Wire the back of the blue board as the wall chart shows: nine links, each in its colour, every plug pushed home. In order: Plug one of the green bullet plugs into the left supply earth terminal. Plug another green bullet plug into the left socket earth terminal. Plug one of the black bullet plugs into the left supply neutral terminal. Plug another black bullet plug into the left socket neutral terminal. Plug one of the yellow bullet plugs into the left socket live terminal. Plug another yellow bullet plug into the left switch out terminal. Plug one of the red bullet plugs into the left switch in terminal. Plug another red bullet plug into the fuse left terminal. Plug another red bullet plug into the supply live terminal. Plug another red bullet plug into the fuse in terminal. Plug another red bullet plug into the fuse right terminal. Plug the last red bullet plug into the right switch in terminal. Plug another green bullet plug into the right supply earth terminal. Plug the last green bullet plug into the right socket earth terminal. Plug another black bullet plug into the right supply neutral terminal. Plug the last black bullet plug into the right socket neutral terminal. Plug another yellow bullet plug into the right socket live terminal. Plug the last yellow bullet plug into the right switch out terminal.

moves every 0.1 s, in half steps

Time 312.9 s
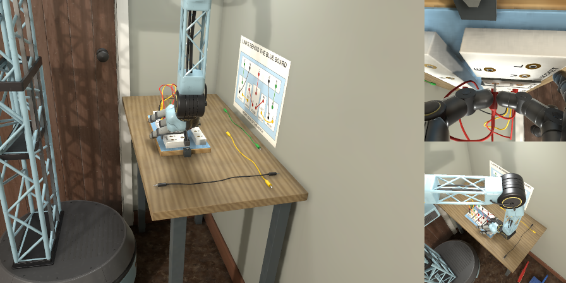C527 R476641553482562576403503475004t500485659i530595676m500512660r470595676e480482501

R500492503478502496500t500498500
R501480506460504493500m500502500
R497474508449504492500t500496500m500504500e523396560
R497474508446504492500t500496500i500511494m500505500r500511494e530400590
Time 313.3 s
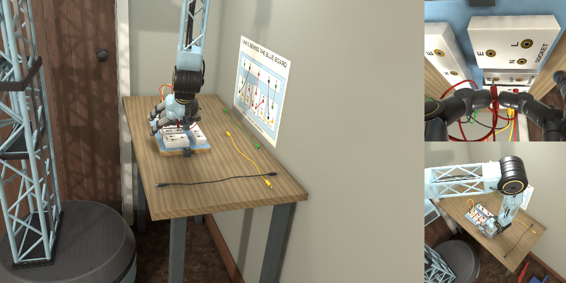C527 R476637554488582556403501477009t500483659i530595676m500514660r470595676e483467508

R496482505461502496500i500520489r500520489e522432571
R496492502481500498500i500520489r500520488e509472534
Rt500499499i500515490r500515490
Ri500512491r500512491
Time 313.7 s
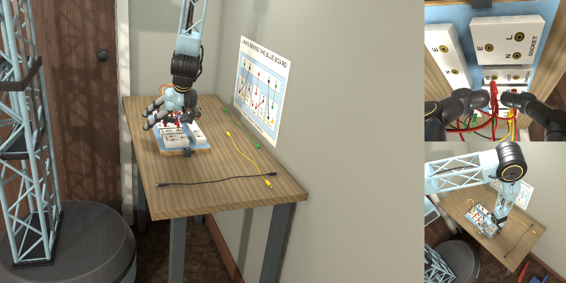C527 R475636553490589545402500478014t500480658i530616664m500517660r470616663e485458517

Ri500509493
Ri500506495r500506495
R500500500i500502498
R500500500
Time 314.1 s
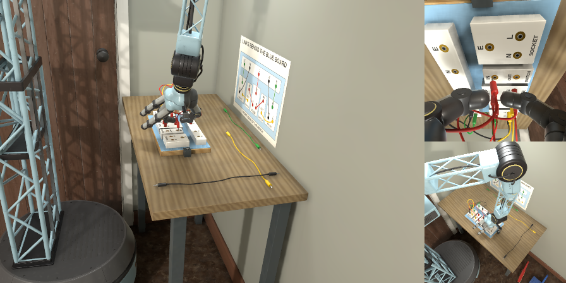C527 R475636554489589545403500478014t500480658i530622659m500517660r470623658e486458517

Ri500503497r500501499
hold
Ri500504496
hold
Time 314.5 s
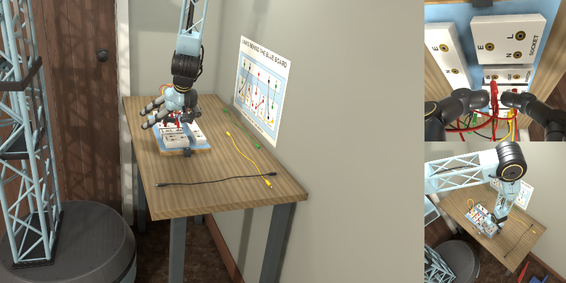C527 R475636554489589545403500478014t500480658i530622660m500517660r470624657e486458517

Rt500502500i500503497m500497500
Rt500505500m500495500
Rm500495500
Rt500504500m500495499
Rt500504500m500495499
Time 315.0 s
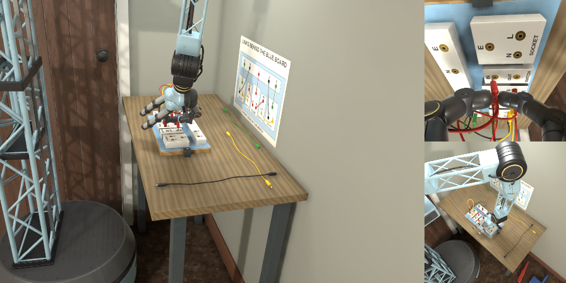C527 R475636554489589545403500478005t500484658i530621660m500512660r470624657e486458517

Rm500495500
Rt500500499i500503497m500498499
R500506500t500507496i500501499m500488493r500496504
R500512500t500513492i500497502m500479486r500493506
